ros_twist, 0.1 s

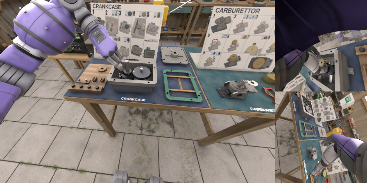R 348 -386 242, 27 -32 -91, 76 64 0, 96, tips 15 -12 123, 21 106 124, 4 106 125, -13 107 122. L 507 136 121, 26 -34 -90, 79 62 -1, 18, tips 15 -25 124, 15 -72 125, 7 -43 65, -10 -38 62. Base. Camera 186 10 352, 63 8 -77, 13 -99 0

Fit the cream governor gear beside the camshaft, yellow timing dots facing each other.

right_twist: {linear: {x: 0.000, y: 0.000, z: 0.000}, angular: {x: 0.00, y: 0.00, z: 0.00}}
right_gripper: {position: 0.096}
right_thumb: {thumb_x: 0.000, thumb_y: 0.000, thumb_z: 0.000}
right_index: {index_x: 0.000, index_y: 0.000, index_z: 0.000}
right_middle: {middle_x: 0.000, middle_y: 0.000, middle_z: 0.000}
right_ring: {ring_x: 0.000, ring_y: 0.000, ring_z: 0.000}
left_twist: {linear: {x: -0.001, y: 0.000, z: -0.051}, angular: {x: 0.00, y: 0.00, z: 0.00}}
left_gripper: {position: 0.003}
left_thumb: {thumb_x: 0.000, thumb_y: 0.000, thumb_z: 0.000}
left_index: {index_x: 0.000, index_y: 0.000, index_z: 0.000}
left_middle: {middle_x: 0.000, middle_y: 0.000, middle_z: 0.000}
left_ring: {ring_x: 0.000, ring_y: 0.000, ring_z: 0.000}
cmd_vel: {linear: {x: 0.000, y: 0.000}, angular: {z: 0.00}}
